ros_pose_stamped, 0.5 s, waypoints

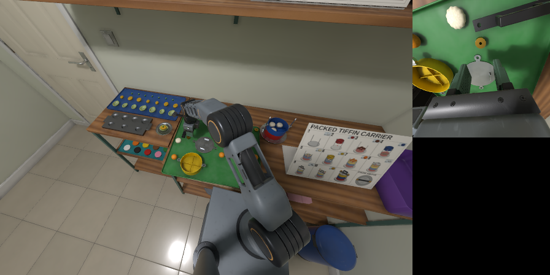R 467 393 93, 0 4 -100, 100 1 0, 46. Base. Head 14 55. Camera 9 185 744, 55 14 -82, 25 -97 0
pose: {position: {x: 0.4666, y: 0.3929, z: 0.0932}, orientation: {x: -0.705, y: -0.709, z: -0.016, w: 0.013}}
gripper: {position: 0.0463}
base: {forward: 0.0000, left: 0.0000, turn_left: 0.000}
head: {pan: 0.253, tilt: 0.968}

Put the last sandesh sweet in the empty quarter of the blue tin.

pose: {position: {x: 0.4294, y: 0.4853, z: 0.0652}, orientation: {x: -0.674, y: -0.739, z: -0.023, w: 0.019}}
gripper: {position: 0.0456}
